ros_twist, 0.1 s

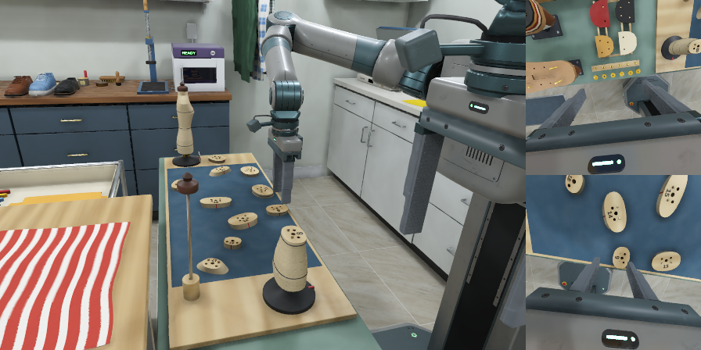R 452 -235 82, -1 1 -100, 1 -100 -1, 61. L 474 351 298, 0 0 -100, 0 -100 0, 128. Base. Camera 741 579 509, -25 -88 -40, -96 26 3

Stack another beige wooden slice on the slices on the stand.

right_twist: {linear: {x: 0.012, y: -0.033, z: -0.052}, angular: {x: 0.00, y: 0.00, z: 0.00}}
right_gripper: {position: 0.061}
left_twist: {linear: {x: 0.000, y: 0.000, z: 0.000}, angular: {x: 0.00, y: 0.00, z: 0.00}}
left_gripper: {position: 0.128}
cmd_vel: {linear: {x: 0.000, y: 0.000}, angular: {z: 0.00}}
